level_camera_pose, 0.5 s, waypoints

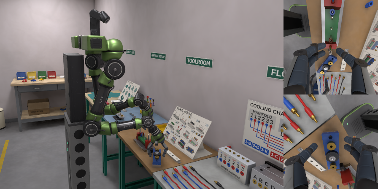R 116 721 1305, 0 100 1, -100 0 8, 69, tips 0 -44 145, 12 42 147, -12 43 147. L 55 638 1567, 0 100 0, 92 0 39, 26, tips 0 22 146, 12 -21 146, -12 -21 146. Base. Camera 1660, 0 24 97, 100 -2 0
R529680576500600501400500508069t500500500i500500500m500500500 L514660642500600500592500539026t500500500i500500500m500500500 B500500500

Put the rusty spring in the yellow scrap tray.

R529680576500600501400500508070t500499500 L514684642500600500592500539027
